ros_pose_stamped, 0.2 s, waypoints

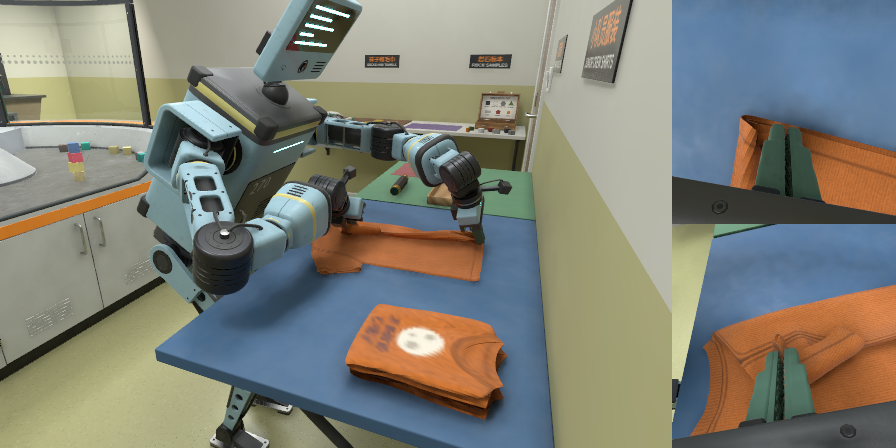R 362 -10 54, 2 81 -58, 100 0 3, 4. L 689 43 32, 29 38 -88, 2 -92 -39, 2. Base. Camera 705 -1007 439, -34 87 -35, 93 36 0
right_pose: {position: {x: 0.3618, y: -0.0100, z: 0.0539}, orientation: {x: -0.623, y: -0.635, z: -0.332, w: 0.314}}
right_gripper: {position: 0.0036}
left_pose: {position: {x: 0.6887, y: 0.0430, z: 0.0318}, orientation: {x: -0.969, y: 0.019, z: -0.146, w: 0.197}}
left_gripper: {position: 0.0021}
base: {forward: 0.0000, left: 0.0000, turn_left: 0.000}

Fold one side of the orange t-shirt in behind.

right_pose: {position: {x: 0.3606, y: -0.0233, z: 0.0419}, orientation: {x: -0.622, y: -0.635, z: -0.334, w: 0.315}}
right_gripper: {position: 0.0059}
left_pose: {position: {x: 0.6879, y: 0.0341, z: 0.0278}, orientation: {x: -0.969, y: 0.020, z: -0.147, w: 0.199}}
left_gripper: {position: 0.0055}
base: {forward: -0.0004, left: 0.0000, turn_left: 0.000}
